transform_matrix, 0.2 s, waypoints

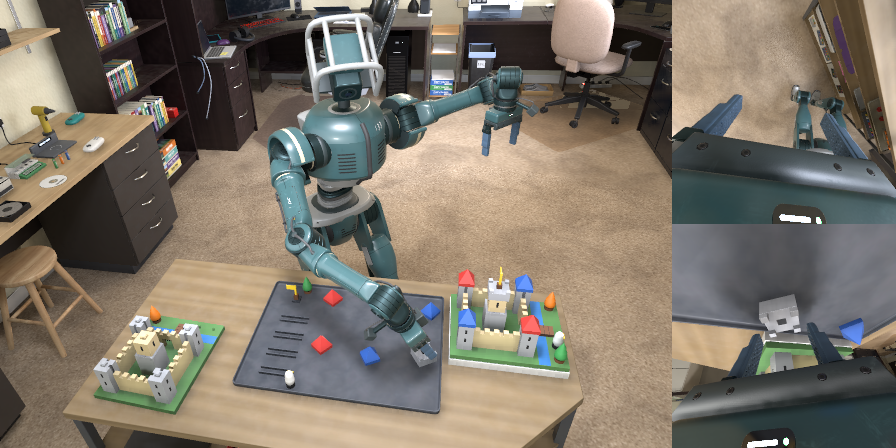R 648 -197 54, 11 49 -87, -98 22 0, 62. L 358 342 315, 0 0 -100, 0 -100 0, 110. Base. Camera 1262 -794 1006, -71 42 -57, 54 84 -5
right matrix: -0.188 -0.976 0.107 0.648 -0.847 0.217 0.486 -0.197 -0.498 0.001 -0.867 0.054; gripper: 0.062
left matrix: 1.000 0.005 0.003 0.358 0.005 -1.000 0.004 0.342 0.003 -0.004 -1.000 0.315; gripper: 0.110
base: 0.000 0.000 0.000

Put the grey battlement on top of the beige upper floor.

right matrix: -0.194 -0.975 0.111 0.647 -0.845 0.224 0.486 -0.198 -0.498 0.001 -0.867 0.034
left matrix: 1.000 0.005 0.003 0.358 0.005 -1.000 0.005 0.342 0.003 -0.005 -1.000 0.315
